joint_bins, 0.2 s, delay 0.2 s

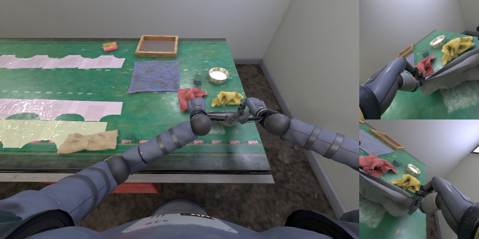R joints 38 67 -66 113 3 -42 83, 552 -293 953, 36 8 -93, 93 -3 36, 0, tips 17 38 124, 24 52 126, 6 51 125, -10 43 56, -22 42 51. L joints 32 0 -62 92 -22 -78 67, 552 -92 954, 36 -6 -93, -93 -3 -36, 0, tips 13 -41 124, 25 -49 125, 6 -55 124, -10 -43 56, -22 -42 51. Torso joints 799. Base. Head 0 55. Camera 123 0 1500, 57 0 -82, 0 -100 0

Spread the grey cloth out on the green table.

115 126 132 125 104 131 143 0 128 128 128 128 128 128 128 128 128 128 128 128 128 128 128 123 129 123 124 115 133 138 0 128 128 128 128 128 128 128 128 128 128 128 128 128 128 128 128 128 128 128 128 128
